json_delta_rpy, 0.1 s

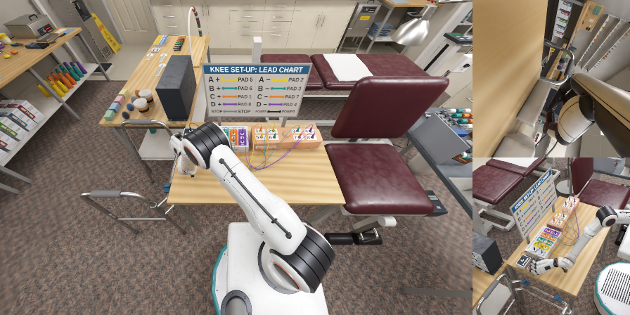R 720 457 65, 92 -26 -31, 26 96 -2, 0, tips 25 52 155, 26 80 157, 9 64 89, -14 62 79, -31 60 72. Base. Head 0 54. Camera 14 159 858, 58 0 -81, 0 -100 0

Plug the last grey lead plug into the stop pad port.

{"arm": {"grip": 0.01}}
